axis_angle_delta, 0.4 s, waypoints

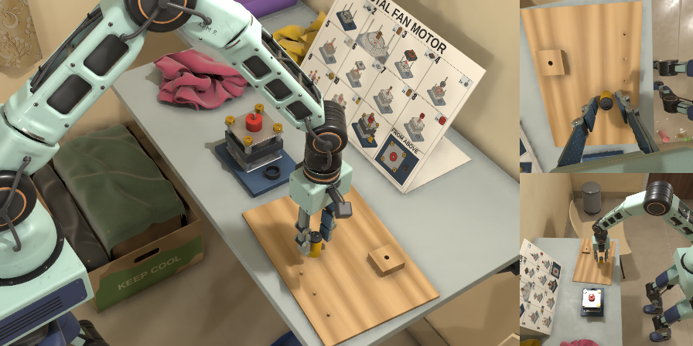R 506 -171 56, 0 0 -100, -100 -3 0, 42. Base. Camera -60 -761 1092, 41 55 -73, 80 -59 0

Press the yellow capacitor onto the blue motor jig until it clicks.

position: 0.0 0.0 -0.1; gripper: 3.2
base: 0.0 0.0 0.0
